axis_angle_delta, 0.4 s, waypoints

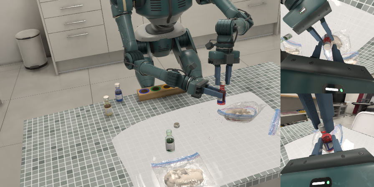R 613 69 98, 65 74 -16, 75 -60 26, 30. L 604 79 147, 22 -14 -96, -12 98 -17, 33. Base. Camera 1654 -372 745, -87 10 -48, 18 98 -11

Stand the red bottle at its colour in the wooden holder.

right position: 0.0 0.0 0.0; gripper: 0.0
left position: 0.0 0.0 0.0; rotation: -0.21 0.18 0.96 1.6; gripper: 0.0
base: 0.0 0.0 0.0
